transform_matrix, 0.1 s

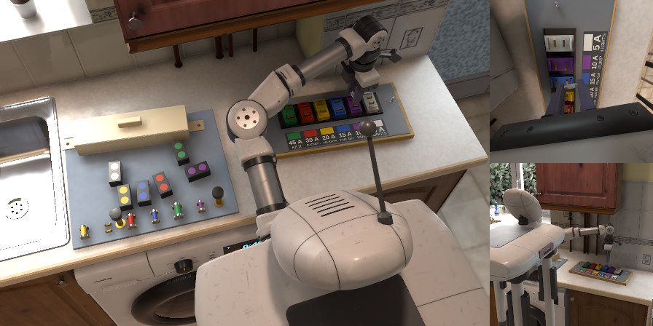R 701 -335 124, -1 0 -100, -100 -8 1, 24. Base. Camera -58 200 1252, 49 -14 -86, -30 -95 -1
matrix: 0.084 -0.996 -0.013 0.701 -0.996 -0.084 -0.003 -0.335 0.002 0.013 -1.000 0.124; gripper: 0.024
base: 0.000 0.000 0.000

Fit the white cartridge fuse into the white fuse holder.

matrix: -0.056 -0.998 -0.005 0.711 -0.998 0.056 -0.011 -0.383 0.011 0.005 -1.000 0.115; gripper: 0.019
